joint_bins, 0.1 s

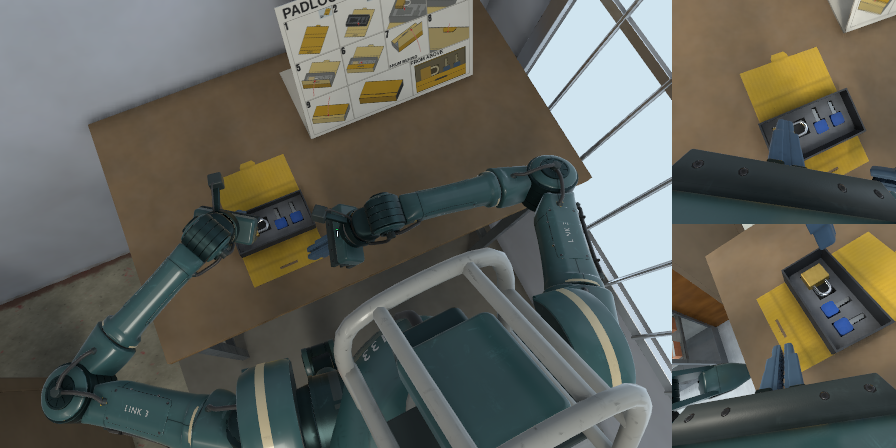R joints 69 22 -87 115 -112 56 11, 341 100 56, 2 61 -79, 99 -12 -7, 4. L joints 49 65 -54 126 -119 74 31, 444 230 76, 43 -19 -88, -42 -91 -1, 0. Torso joints 396. Base. Camera 103 127 1030, 28 -8 -96, -24 -97 1

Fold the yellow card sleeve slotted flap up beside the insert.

127 130 128 126 142 126 103 2 128 128 128 128 128 128 128 0 128 128 128 128
